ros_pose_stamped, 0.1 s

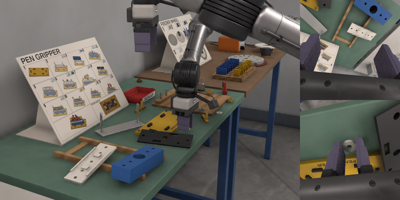R 468 -50 35, 1 0 -100, 31 95 0, 21. L 565 120 331, 0 0 -100, 0 100 0, 94. Base. Camera 379 1118 518, 16 -93 -32, -99 -17 0
right_pose: {position: {x: 0.4685, y: -0.0504, z: 0.0346}, orientation: {x: 0.157, y: 0.988, z: 0.000, w: 0.003}}
right_gripper: {position: 0.0209}
left_pose: {position: {x: 0.5646, y: 0.1200, z: 0.3315}, orientation: {x: 0.000, y: -1.000, z: 0.000, w: 0.000}}
left_gripper: {position: 0.0940}
base: {forward: 0.0000, left: 0.0000, turn_left: 0.000}

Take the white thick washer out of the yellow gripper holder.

right_pose: {position: {x: 0.4674, y: -0.0496, z: 0.0176}, orientation: {x: 0.156, y: 0.988, z: -0.001, w: -0.001}}
right_gripper: {position: 0.0165}
left_pose: {position: {x: 0.5649, y: 0.1201, z: 0.3318}, orientation: {x: 0.000, y: -1.000, z: 0.000, w: 0.000}}
base: {forward: -0.0001, left: 0.0001, turn_left: 0.000}
